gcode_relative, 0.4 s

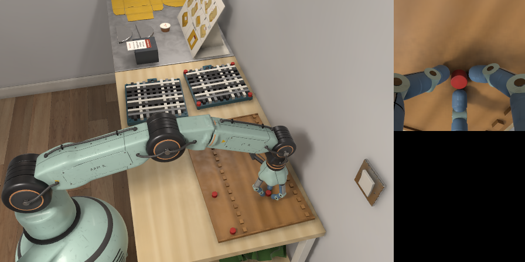R -525 -489 24, 0 0 -100, -72 -70 0, 26, tips 0 -21 147, 18 11 146, -18 11 147. Base. Camera -702 254 1073, 37 -59 -72, -85 -53 0

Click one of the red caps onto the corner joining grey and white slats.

G91 G1 X0.1 Y0.2 Z-0.7 A0.0 B0.0 C0.0 S16.5
M100 (thumb) 0.0 4.6 -0.1
M100 (index) -4.1 -3.1 0.0
M100 (middle) 4.9 -2.9 -0.1
